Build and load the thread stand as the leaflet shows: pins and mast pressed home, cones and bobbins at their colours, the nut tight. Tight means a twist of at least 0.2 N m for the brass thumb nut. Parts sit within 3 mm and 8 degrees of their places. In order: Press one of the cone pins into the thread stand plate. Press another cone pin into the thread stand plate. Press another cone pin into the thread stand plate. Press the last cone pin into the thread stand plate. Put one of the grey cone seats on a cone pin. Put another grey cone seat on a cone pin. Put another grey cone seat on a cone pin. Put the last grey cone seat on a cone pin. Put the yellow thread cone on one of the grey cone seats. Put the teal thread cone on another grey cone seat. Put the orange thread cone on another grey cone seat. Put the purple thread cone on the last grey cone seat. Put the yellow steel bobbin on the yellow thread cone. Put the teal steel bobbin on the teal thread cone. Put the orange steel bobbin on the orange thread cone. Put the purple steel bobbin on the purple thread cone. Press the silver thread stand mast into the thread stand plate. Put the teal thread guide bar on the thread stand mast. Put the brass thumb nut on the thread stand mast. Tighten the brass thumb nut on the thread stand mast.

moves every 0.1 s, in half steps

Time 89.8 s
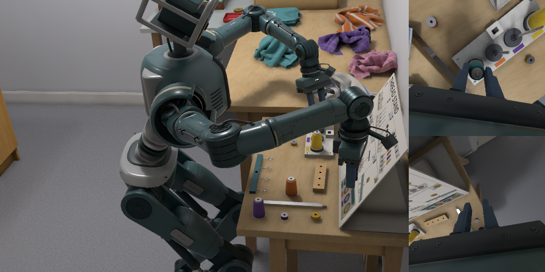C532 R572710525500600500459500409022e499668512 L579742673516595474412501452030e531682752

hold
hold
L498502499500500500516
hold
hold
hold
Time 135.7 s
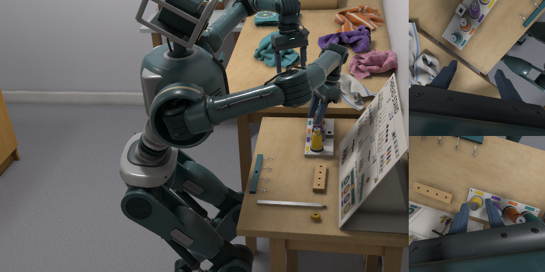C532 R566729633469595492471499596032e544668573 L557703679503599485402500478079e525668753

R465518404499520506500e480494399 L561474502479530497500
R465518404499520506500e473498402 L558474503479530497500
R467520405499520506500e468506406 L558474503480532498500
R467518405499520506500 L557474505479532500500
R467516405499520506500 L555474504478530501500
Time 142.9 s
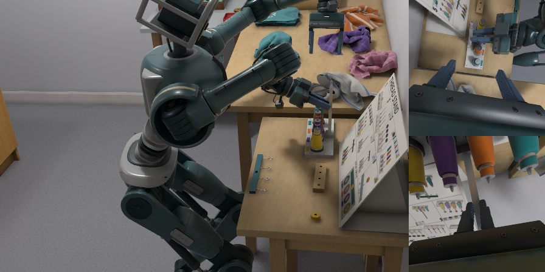C532 R582727653587546483520500598013e539659599 L583691681487588454404500527080e533671747

R502518501
R500516500
R498516499502498501500
R500516500e509518492
R500516500502500504500e511524488
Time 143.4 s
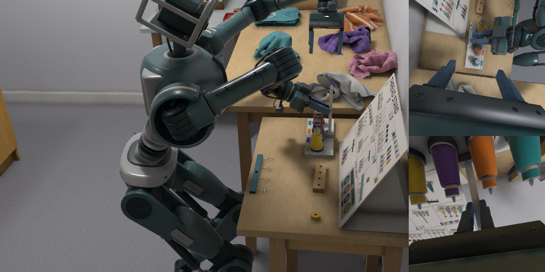C532 R582730653587546484519499598013e540662599 L583691681487588454404500527080e533671747

R500520500501500505500e511526488
R499528502502498508500
R499534502503498511500
hold
R502530501
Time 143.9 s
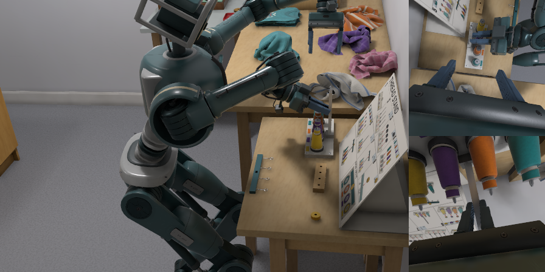C532 R582730653587546484519498598013e541665598 L583691680488588454404501527080e533671747

R502518501500498507500
R502506501501498503500
R502504501499500502500
hold
hold
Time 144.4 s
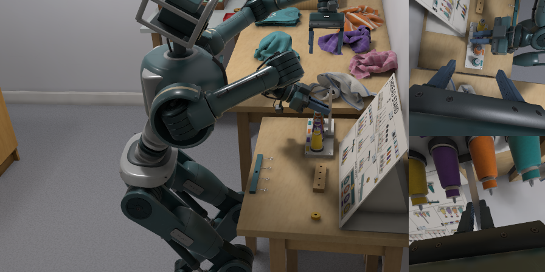C532 R582730653587546483519499598013e541665598 L583691681487588454404500527080e533671747

hold
R502500501500500500500
R502496501499500497500
R502494501
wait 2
R502494501499500497516
hold
R500498500
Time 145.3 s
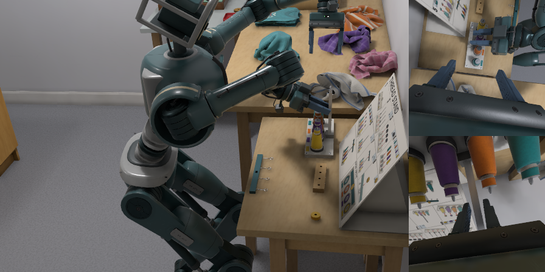C532 R582730653588545483519499598029e541664598 L583691681487588454404500527080e533671747

hold
hold
hold
hold
R500484500
R500462500
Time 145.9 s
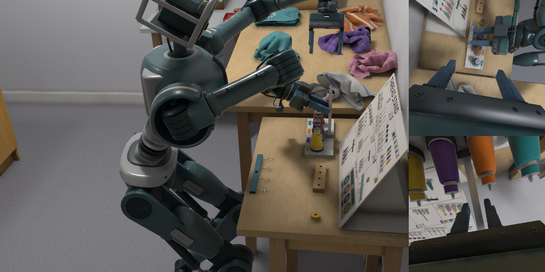C532 R582727653588545483519499598029e541664598 L583691681487588454404500527080e533671747

R500434500
R500414500
R500398500
R500396496e477442471
R498414476503500511500
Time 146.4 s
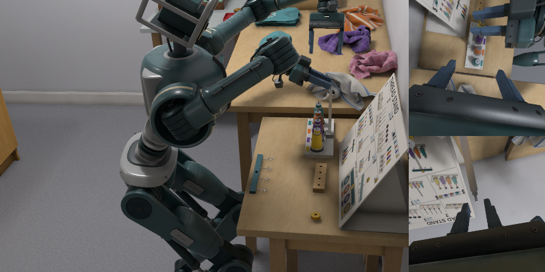C532 R582703652587546483519499598029e537651592 L583691681487588454404500527080e533671747

R497442452505500524500
R497484432505500531500
R496516422506500533500
R493532420507500536500
R494534418508500539500
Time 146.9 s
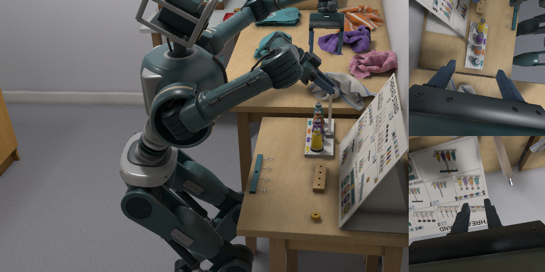C532 R581703633570571487519499598029e536650568 L583691681487588454404500527080e533671747

R493532420508500539500
R493532420506500538500
R493530420506500538500
R493530420507500536500e476526429
R493530420507500536500
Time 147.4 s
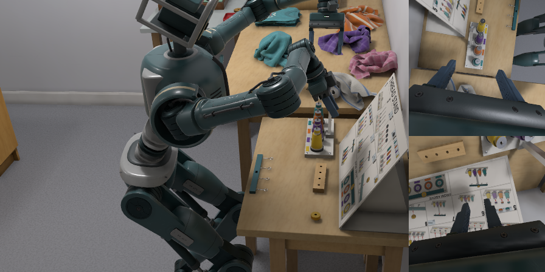C532 R580711611541591493519499598029e531658546 L583691681487588454404500527080e533671747

R493528420506500538500
R493526420506500538500
R492526422507502536500
R492524426506502533500
R493520436505500531500
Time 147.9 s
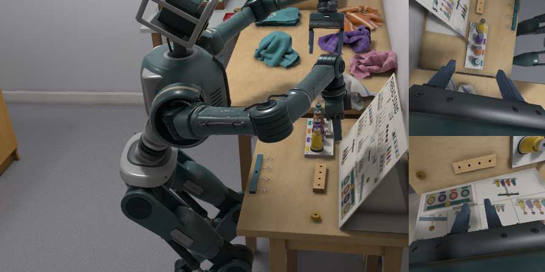C532 R578718590509600499520499598029e526666532 L583691681487588454404500527080e533671747

R496514454503500523500
R498510471501500514500 L498500499500500500460
R498504487500500507500 L490504490503500499460
R499502495 L479512476505500499460
L464524459508498498463
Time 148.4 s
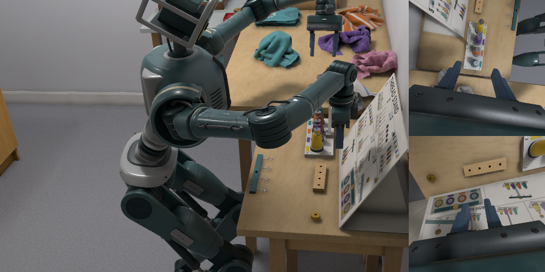C532 R577720584500600500519500598029e524669530 L580693677488589456404500527055e533671747

L450536446510498499500
L442544437511498497500
L438550430512498495500e510494487
L437552429514498496500e516492479
L436550431513498498500e522488469
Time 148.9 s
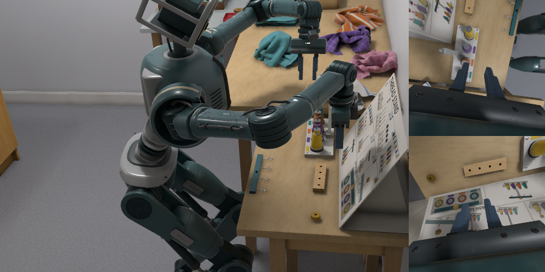C532 R577720584500600500519500598029e524669530 L564705659492594467403500524032e535670744

L436550431513498498500
L437550429513500498500
L437550429513500498500
L436550431513498498500
L437550432514498496500e535482419
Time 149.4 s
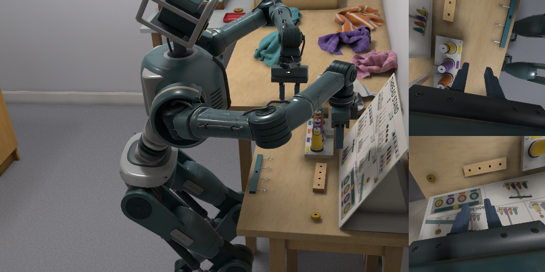C532 R577720584500600500519500598029e524669530 L547719640495598479403500523032e545668729

L437550432514498496500e533480406
L438550430514498496500e530486395
L437550429513498498500e524492389
L437550432513498498500
L439550433511498497500
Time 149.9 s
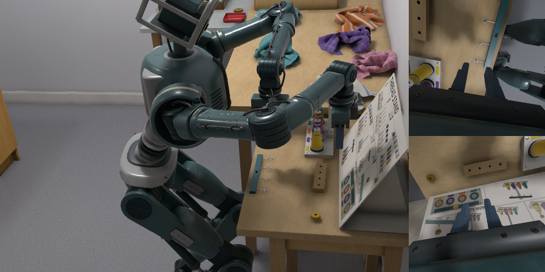C532 R577720584500600500519500598029e524669530 L531733621498600492402500521032e552664700

L443554438511498497500
L451556444510498499500
L460558454508498498500
L469558466505500499500e490522430
L482550478503500499500
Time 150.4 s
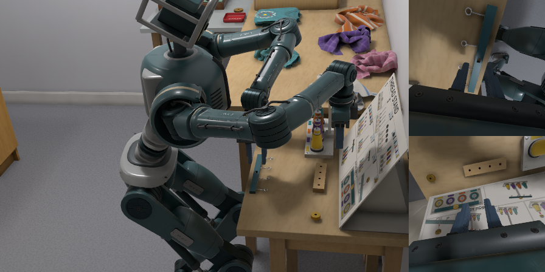C532 R577720584500600500519500598029e524669530 L519748609500600500402500520032e551669675

L492536491
L497518498
hold
hold
hold
L500510500
